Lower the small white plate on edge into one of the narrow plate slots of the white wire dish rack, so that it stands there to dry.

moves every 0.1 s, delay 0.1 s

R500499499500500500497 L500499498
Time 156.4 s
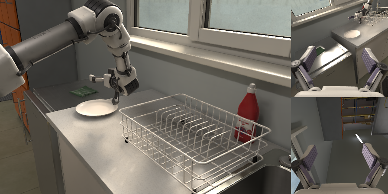C520 R450579534440507580420498440096e468510448 L285549549599507508506525403096e201517476

R499501498500500497500
R497503496500501493493
R495506494500501489500
R494508492500501484494
R493509490499501481500
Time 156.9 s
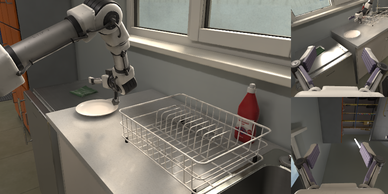C520 R448582532443516580420511441083e468507446 L285549549599507508506525403096e202517476

R493510488499501480495
R493511488499500480500
R494511488499499481494
R496512487499499481500
R497512487499499481494
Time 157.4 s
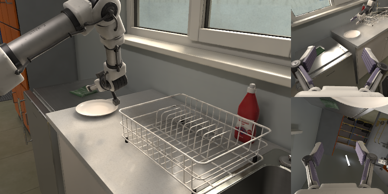C520 R445588526452536580428537441072e468501442 L285549549599507508506525403096e202517477

R497512486499499481500
R497512486498498480494
R498512486497497480500
R498511486497497481494
R499510485496496482500
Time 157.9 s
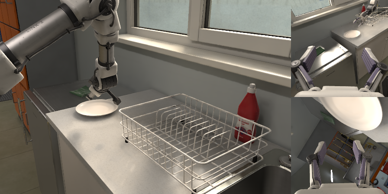C520 R444595520465553577448558437054e466497439 L285549549599507508506525403096e202517477

R500510485496495482494
R500509485495495481500
R501509485495494481494
R501508486495493482500
R502508487494493483494
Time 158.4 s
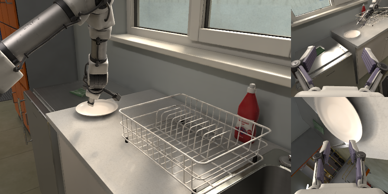C520 R444600513478568570475565428042e464493439 L285549549599507508506525403096e202517477

R503509488494493483500
R503510488493492483492
R503514490493491484500
R503518494493491486500
R502519499494493489500
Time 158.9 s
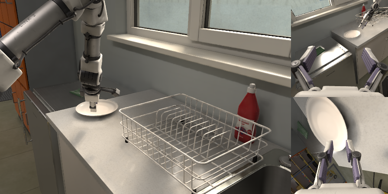C520 R445607508490580559505559420028e458491445 L285549549599507508506525403096e202517477

R501516503497496494500
R500510504
R500504501
L500498496
hold
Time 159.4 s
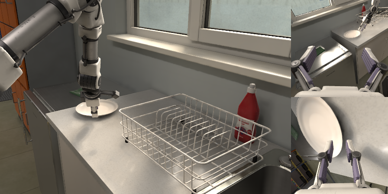C520 R445612510492582556511557418029e454493451 L285549549599507508506525403096e202517476

hold
hold
hold
R501499498
R502499497
hold
